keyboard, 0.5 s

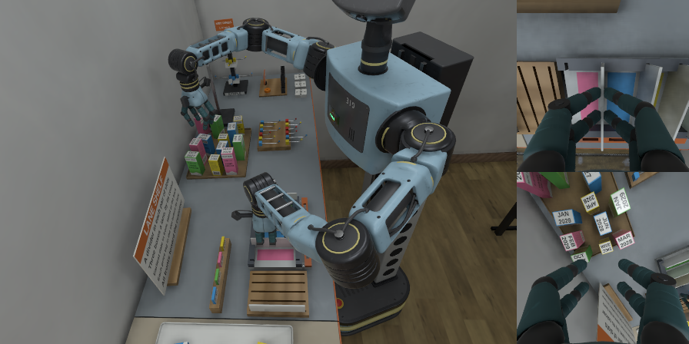R -274 600 890, 0 100 0, 87 0 -49, 41, tips 19 -29 131, 19 29 131, -19 29 131, -19 -29 131. L -65 789 519, 0 100 -1, 7 1 100, 1, tips 19 8 130, 19 -9 131, -19 -9 130, -19 8 130. Base. Camera 1656, -8 70 71, 99 12 0

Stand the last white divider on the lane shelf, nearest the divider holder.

L> d1 r33 s15 z5 thumb 0 3 0 index 0 -2 0 middle 0 -2 0 ring 0 3 0
